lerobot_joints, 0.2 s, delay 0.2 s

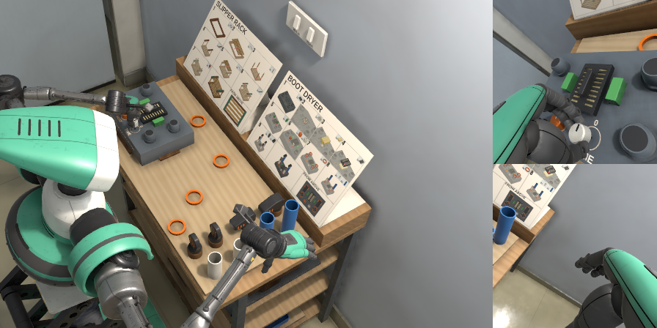R joints 57 106 -21 115 100 -74 20, 431 -412 1105, 0 0 -100, 100 0 0, 96, tips 15 -12 123, 21 106 124, 4 106 125, -13 107 122, -28 104 102. L joints 127 101 -124 139 44 -89 90, 390 399 880, 0 0 -100, -64 -77 0, 19, tips 15 -28 124, 24 -62 125, 6 -62 125, -10 -42 56, -22 -41 51. Torso joints 202. Base. Camera -104 -943 2378, 38 51 -77, 84 -54 5
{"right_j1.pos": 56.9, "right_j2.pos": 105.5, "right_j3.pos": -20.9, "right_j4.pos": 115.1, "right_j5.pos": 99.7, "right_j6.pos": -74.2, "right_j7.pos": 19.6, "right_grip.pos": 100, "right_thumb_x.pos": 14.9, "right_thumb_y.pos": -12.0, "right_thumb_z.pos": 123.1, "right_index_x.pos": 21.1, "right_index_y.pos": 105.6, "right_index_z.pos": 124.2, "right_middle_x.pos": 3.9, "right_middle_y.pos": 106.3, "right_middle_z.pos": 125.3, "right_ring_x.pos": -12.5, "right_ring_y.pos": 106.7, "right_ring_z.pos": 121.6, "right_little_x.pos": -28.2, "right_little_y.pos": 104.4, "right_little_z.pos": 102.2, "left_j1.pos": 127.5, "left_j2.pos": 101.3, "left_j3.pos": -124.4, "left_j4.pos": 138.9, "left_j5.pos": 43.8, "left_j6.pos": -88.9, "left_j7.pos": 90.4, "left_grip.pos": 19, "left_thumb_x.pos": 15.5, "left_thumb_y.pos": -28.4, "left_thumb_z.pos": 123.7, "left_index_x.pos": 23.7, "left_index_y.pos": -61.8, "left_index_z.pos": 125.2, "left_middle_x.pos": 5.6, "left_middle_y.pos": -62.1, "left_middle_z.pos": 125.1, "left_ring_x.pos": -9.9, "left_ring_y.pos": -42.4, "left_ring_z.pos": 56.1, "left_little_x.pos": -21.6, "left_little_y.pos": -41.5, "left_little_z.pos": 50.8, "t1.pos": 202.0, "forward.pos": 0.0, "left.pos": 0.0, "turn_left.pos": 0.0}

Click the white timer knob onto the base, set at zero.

{"right_j1.pos": 56.8, "right_j2.pos": 105.5, "right_j3.pos": -20.8, "right_j4.pos": 115.1, "right_j5.pos": 99.7, "right_j6.pos": -74.3, "right_j7.pos": 19.6, "right_grip.pos": 100, "right_thumb_x.pos": 14.9, "right_thumb_y.pos": -12.0, "right_thumb_z.pos": 123.1, "right_index_x.pos": 21.1, "right_index_y.pos": 105.6, "right_index_z.pos": 124.3, "right_middle_x.pos": 3.9, "right_middle_y.pos": 106.3, "right_middle_z.pos": 125.3, "right_ring_x.pos": -12.6, "right_ring_y.pos": 106.7, "right_ring_z.pos": 121.6, "right_little_x.pos": -28.2, "right_little_y.pos": 104.3, "right_little_z.pos": 102.2, "left_j1.pos": 126.8, "left_j2.pos": 100.5, "left_j3.pos": -124.9, "left_j4.pos": 138.6, "left_j5.pos": 43.0, "left_j6.pos": -88.8, "left_j7.pos": 91.3, "left_grip.pos": 4, "left_thumb_x.pos": 18.0, "left_thumb_y.pos": -54.1, "left_thumb_z.pos": 114.2, "left_index_x.pos": 21.6, "left_index_y.pos": -49.2, "left_index_z.pos": 121.1, "left_middle_x.pos": 5.1, "left_middle_y.pos": -49.2, "left_middle_z.pos": 119.7, "left_ring_x.pos": -10.4, "left_ring_y.pos": -41.9, "left_ring_z.pos": 56.7, "left_little_x.pos": -21.2, "left_little_y.pos": -41.5, "left_little_z.pos": 50.8, "t1.pos": 201.9, "forward.pos": -0.1, "left.pos": 0.0, "turn_left.pos": 0.0}
